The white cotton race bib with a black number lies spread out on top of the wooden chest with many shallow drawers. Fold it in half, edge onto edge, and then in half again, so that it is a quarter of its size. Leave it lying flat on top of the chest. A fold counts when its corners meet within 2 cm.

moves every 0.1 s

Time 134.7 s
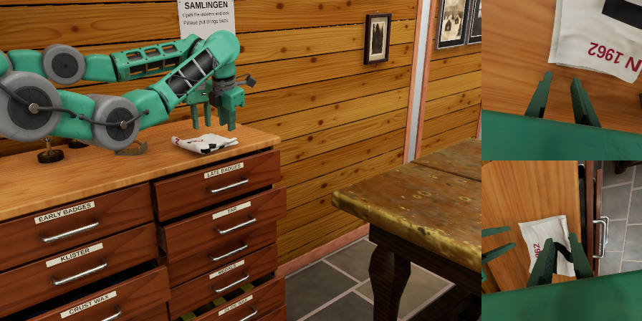C519 R488574530499594535566527430029e437540433 L466582561500600500420500440037e386519510

R500488497500500500540 L497491501500500500540
R500486497500500500540 L496488501500500500540
R499486496500500500540 L496487501500500500540
R499486495499500500540 L496487501500500500540
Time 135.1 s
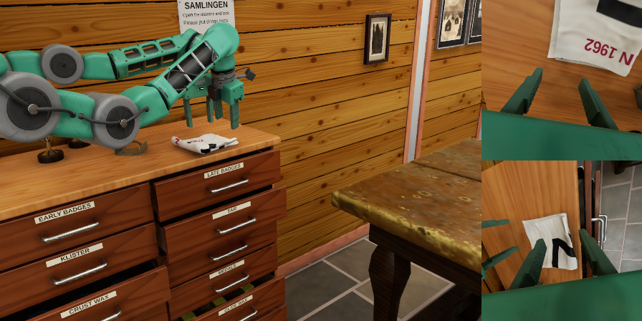C519 R488569528499594535566527430064e437539432 L464578561500600500420500440071e385519510

R500486496500500500540 L496488502500500500538
R499487497500500500535 L497490502
R500490497 L497491501
R500492498 L498493500
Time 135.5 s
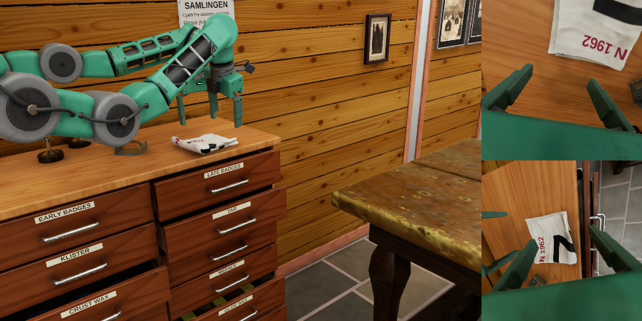C519 R488565527499594535566527430096e437538432 L463574562500600500420500440103e384519510

R500495499
R499497499 L499498500
hold
hold
